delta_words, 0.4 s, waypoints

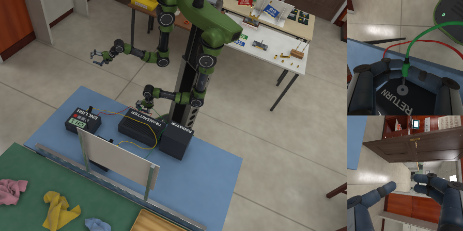R -390 1344 1488, -95 26 -17, -26 -96 -4, 32, tips 0 -25 129, 12 24 131, -12 24 131. L -8 1599 1273, -47 86 17, 79 50 -36, 8, tips 0 13 128, 12 -12 130, -12 -12 130. Base. Camera 1631, 13 78 61, 99 -16 0

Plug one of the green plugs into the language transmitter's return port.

R right 0t500500500i500499500m500499500 L left 10 near 18 ccw 2 close 8t500492496i500508496m500508495 B500500500
